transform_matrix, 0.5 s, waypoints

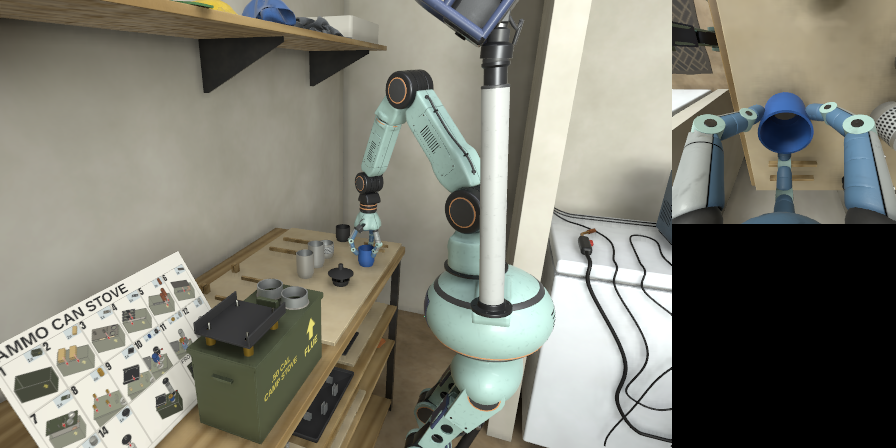R 343 -211 65, 0 0 -100, 87 -50 0, 52, tips 0 -33 147, 31 18 146, -29 18 147. Base. Camera -66 1107 659, 35 -87 -34, -93 -37 0
matrix: 0.498 0.867 0.005 0.343 0.867 -0.498 -0.002 -0.211 0.001 0.005 -1.000 0.065; gripper: 0.052; thumb: 0.000 -0.033 0.147; index: 0.031 0.018 0.146; middle: -0.029 0.018 0.147
base: 0.000 0.000 0.000

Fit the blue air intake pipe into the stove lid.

matrix: 0.490 0.872 0.004 0.338 0.872 -0.490 -0.001 -0.194 0.001 0.004 -1.000 0.097; gripper: 0.038; thumb: 0.000 -0.017 0.141; index: 0.011 0.006 0.139; middle: -0.010 0.005 0.139
